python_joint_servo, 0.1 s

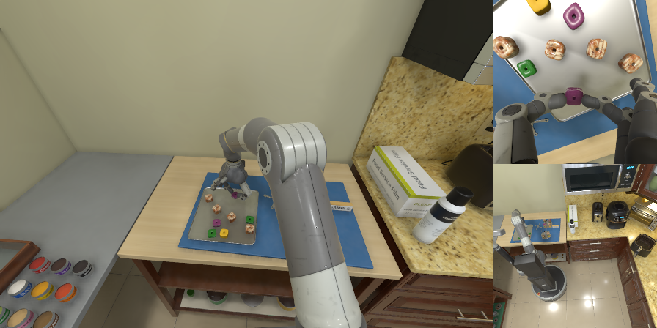R joints -13 38 5 85 -22 66 -49, 655 181 79, 1 0 -100, 64 77 1, 24, tips 0 -26 158, 30 104 172, 0 22 160, -30 105 171. Torso joints 732. Base. Head -2 39. Camera 26 154 753, 78 -3 -63, -4 -100 0
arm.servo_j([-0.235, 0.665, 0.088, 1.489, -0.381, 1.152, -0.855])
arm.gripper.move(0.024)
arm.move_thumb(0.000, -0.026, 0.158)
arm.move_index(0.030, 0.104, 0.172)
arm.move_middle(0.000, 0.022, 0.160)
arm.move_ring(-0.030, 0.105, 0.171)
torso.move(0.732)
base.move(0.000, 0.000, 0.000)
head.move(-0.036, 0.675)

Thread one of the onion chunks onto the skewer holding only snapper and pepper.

arm.servo_j([-0.177, 0.564, 0.089, 1.636, -0.360, 1.106, -0.892])
arm.gripper.move(0.009)
arm.move_thumb(0.000, -0.022, 0.157)
arm.move_index(0.030, 0.101, 0.173)
arm.move_middle(0.000, 0.017, 0.158)
arm.move_ring(-0.030, 0.100, 0.173)
